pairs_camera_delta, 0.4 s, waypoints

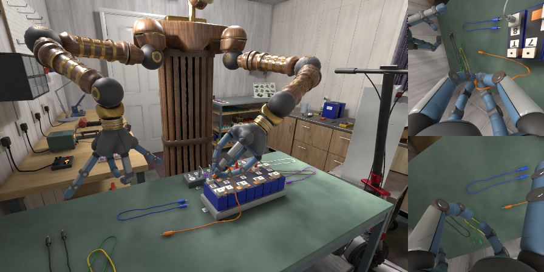R -274 143 652, -1 94 33, 71 24 -66, 24, tips 0 -22 163, 146 0 158, 0 22 163, -145 0 158. L 51 108 626, -68 73 2, 25 20 95, 7, tips 0 13 179, 13 0 178, 0 -14 179, -13 0 179. Base. Camera 529, 1 -94 -33

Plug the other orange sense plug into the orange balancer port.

R: position x=+136 y=+90 z=-28 rotation rx=-0.9 ry=+26.0 rz=+8.7 grip=+1 thumb thumb_x=+0 thumb_y=+0 thumb_z=+0 index index_x=+0 index_y=+0 index_z=+0 middle middle_x=+0 middle_y=+0 middle_z=+0 ring ring_x=-2 ring_y=+0 ring_z=-1 | L: position x=+0 y=+0 z=+0 grip=-7 thumb thumb_x=-3 thumb_y=-16 thumb_z=-9 index index_x=-16 index_y=+3 index_z=-10 middle middle_x=-2 middle_y=+17 middle_z=-10 ring ring_x=+24 ring_y=+2 ring_z=-16 | base forward=+0 left=+0 turn_left=+0.0
